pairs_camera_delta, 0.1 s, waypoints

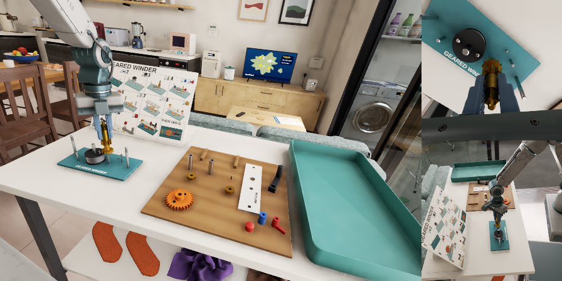R -313 -18 607, -10 88 46, 86 -16 48, 16. Camera 406, 10 -88 -46

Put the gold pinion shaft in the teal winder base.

position x=-1 y=+4 z=+2 rotation rx=-0.2 ry=+0.5 rz=+0.2 grip=-8
